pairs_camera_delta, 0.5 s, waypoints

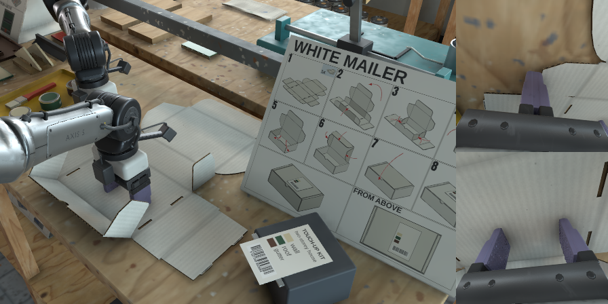R -190 76 856, 0 79 62, 75 40 -52, 72. L -284 -67 1038, 5 81 59, 76 35 -55, 0. Base. Camera 604, 0 -79 -62

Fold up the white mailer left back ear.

R: position x=-1 y=+7 z=+6 rotation rx=+0.0 ry=-0.4 rz=-0.4 grip=+1 | L: position x=+9 y=-18 z=-24 rotation rx=-11.1 ry=+8.1 rz=-10.3 grip=+1 | base forward=+0 left=+0 turn_left=+0.0
